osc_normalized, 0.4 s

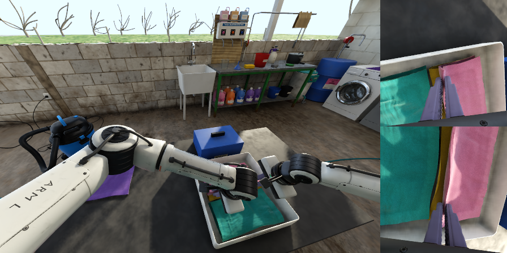R 450 -282 46, 36 8 -93, 91 20 37, 6. L 410 -106 46, 36 8 -93, 91 20 37, 7. Base. Head 0 37. Camera 157 0 577, 80 0 -61, 0 -100 0

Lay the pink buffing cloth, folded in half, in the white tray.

[-0.042, -0.009, 0.021, 0.000, 0.000, 0.000, 0.46, -0.041, -0.010, 0.020, 0.000, 0.000, 0.000, 0.48, 0.000, 0.000, 0.000, 0.000, 0.000]
